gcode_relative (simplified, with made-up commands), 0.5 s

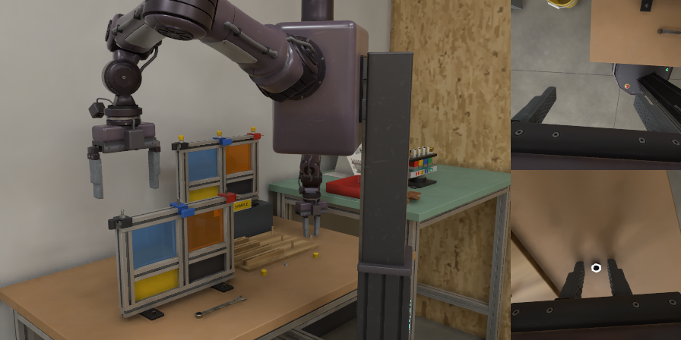R 190 -707 736, -1 1 -100, -78 -63 0, 32. L 363 303 1116, 0 0 -100, -50 -87 0, 110. Base. Camera -164 1223 1344, 28 -94 -19, -96 -28 -1

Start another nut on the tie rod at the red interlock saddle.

T1 G91 G1 X0.0 Y0.0 Z-0.5 A0.0 B0.0 C0.0 S0.0
